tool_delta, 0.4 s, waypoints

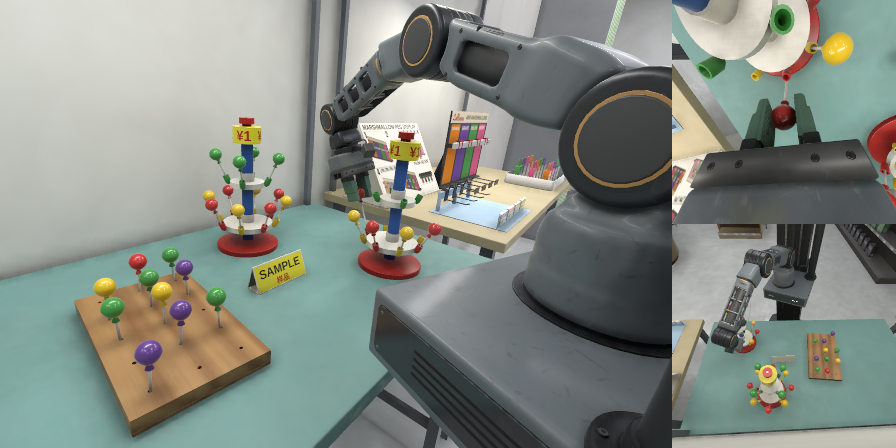R 73 215 825, 33 93 -18, -80 17 -58, 27. Base. Camera 365, 2 34 94, 100 -7 0

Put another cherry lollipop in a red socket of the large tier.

R500500509501501500495 B500500500
